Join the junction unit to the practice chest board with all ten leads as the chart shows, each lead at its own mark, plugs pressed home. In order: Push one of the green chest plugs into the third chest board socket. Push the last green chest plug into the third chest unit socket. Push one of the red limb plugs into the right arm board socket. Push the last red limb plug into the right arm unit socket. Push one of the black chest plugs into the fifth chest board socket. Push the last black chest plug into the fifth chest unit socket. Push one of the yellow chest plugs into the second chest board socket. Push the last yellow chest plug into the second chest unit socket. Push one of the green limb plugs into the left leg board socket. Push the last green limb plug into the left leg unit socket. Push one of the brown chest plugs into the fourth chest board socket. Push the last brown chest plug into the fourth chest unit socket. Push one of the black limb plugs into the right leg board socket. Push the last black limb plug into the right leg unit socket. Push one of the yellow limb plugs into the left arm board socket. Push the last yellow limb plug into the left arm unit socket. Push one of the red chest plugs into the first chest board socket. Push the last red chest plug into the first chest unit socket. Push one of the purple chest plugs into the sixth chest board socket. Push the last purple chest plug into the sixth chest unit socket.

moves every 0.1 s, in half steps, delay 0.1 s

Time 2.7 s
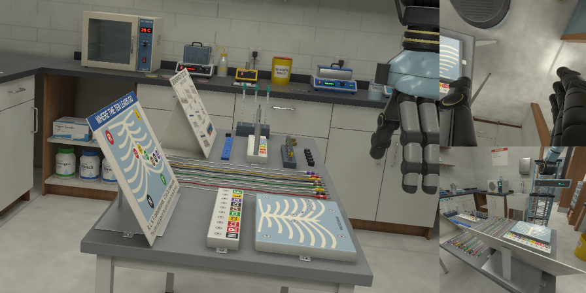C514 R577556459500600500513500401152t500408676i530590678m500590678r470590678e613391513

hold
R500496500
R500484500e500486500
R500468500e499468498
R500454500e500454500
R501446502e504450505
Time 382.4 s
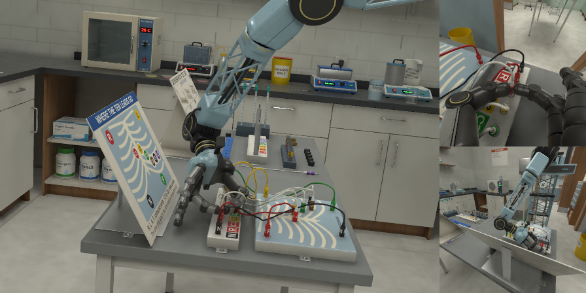C514 R511616547523550417404499473003t500484660i530595676m500510663r470595676e549489561

R500512503
R499512506
R499512506
R499514506
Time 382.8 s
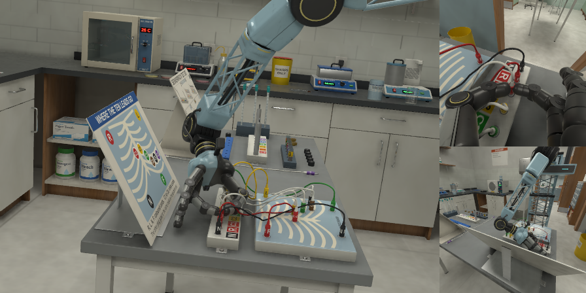C514 R511617547523550417404499473002t500484660i530595676m500510662r470595676e550490561

R499514506
hold
hold
hold
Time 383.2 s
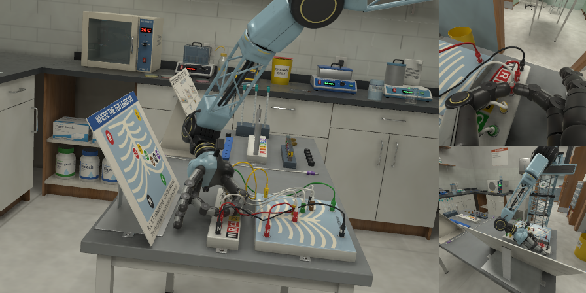C514 R511617547523550417404499472002t500484660i530595676m500510662r470595676e550490561

Rt500518487i500503499m500472479r500503499
Rt500509493i500514492m500486488r500514492
Rt500499497i500522487m500502496r500522487
Rt500495498i500519488m500508498r500519488
Rt500495499i500516489m500509499r500516489
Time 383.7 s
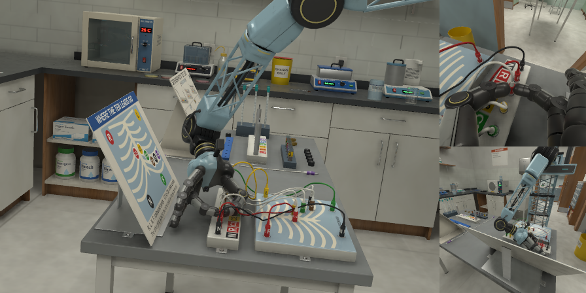C514 R511618547523551417404499472004t500484659i530607670m500511661r470607670e550491561

Rt500495500i500510491r500510491
Rt500496500m500503500r500507494
Ri500504497
R501502502m500499500
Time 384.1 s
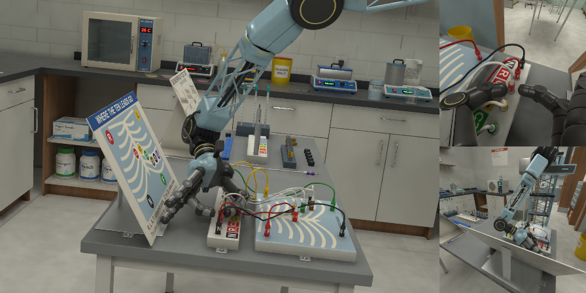C514 R511618547523551417404499472017t500479658i530621661m500519660r470623658e550491561

hold
Ri500501499
Rt500500501
R502494499503500500500
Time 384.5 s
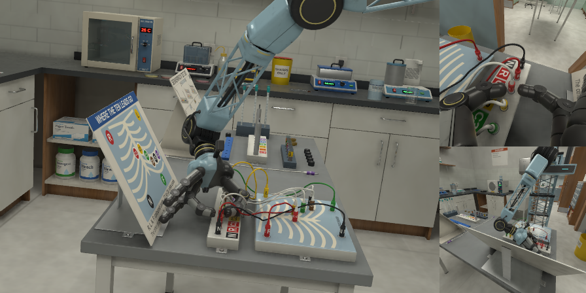C514 R511618547523551417404499472018t500477657i530625657m500518660r470625657e550491561

R502484496511500502500t500501500
R501474494518500504500t500502500
R502470493521500505500
R502474496517500503500
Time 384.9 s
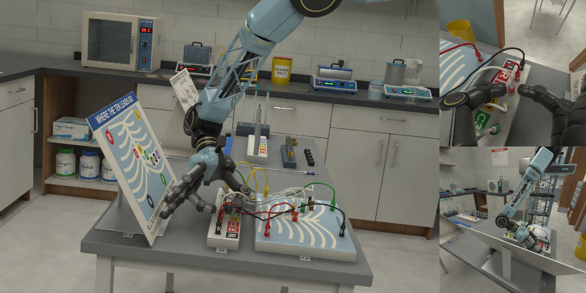C514 R511615547522558422404500473017t500478658i530624657m500518660r470625657e548484556

R500486497510500500500
hold
hold
hold
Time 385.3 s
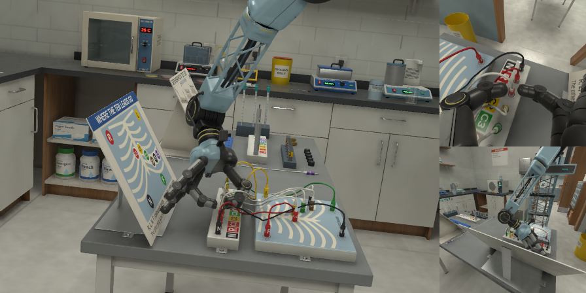C514 R511613547521563425404501473016t500479658i530624657m500518660r470625657e548477550

Rt500501500m500499500
Rt500505500m500495500
hold
Rm500495500
Rt500504500m500495500
